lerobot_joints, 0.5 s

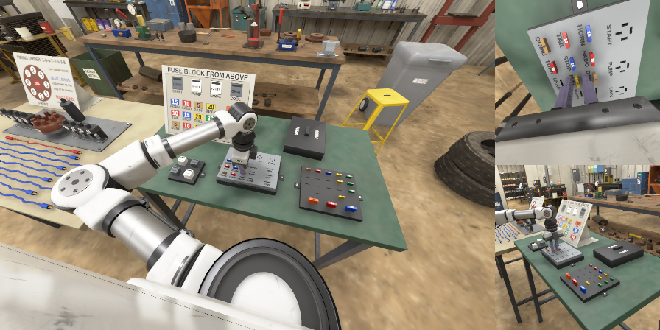R joints -80 93 84 124 84 93 46, 618 119 55, 0 0 -100, 100 -1 0, 19. Torso joints 634. Base. Camera 245 18 541, 62 15 -77, 23 -97 0
{"j1.pos": -80.0, "j2.pos": 93.0, "j3.pos": 84.3, "j4.pos": 124.5, "j5.pos": 84.5, "j6.pos": 92.9, "j7.pos": 45.8, "grip.pos": 17, "t1.pos": 633.8, "forward.pos": 0.0, "left.pos": 0.0, "turn_left.pos": 0.0}

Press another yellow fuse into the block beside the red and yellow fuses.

{"j1.pos": -78.9, "j2.pos": 94.2, "j3.pos": 82.4, "j4.pos": 124.6, "j5.pos": 82.3, "j6.pos": 93.7, "j7.pos": 44.4, "grip.pos": 18, "t1.pos": 633.9, "forward.pos": 0.0, "left.pos": 0.0, "turn_left.pos": 0.0}
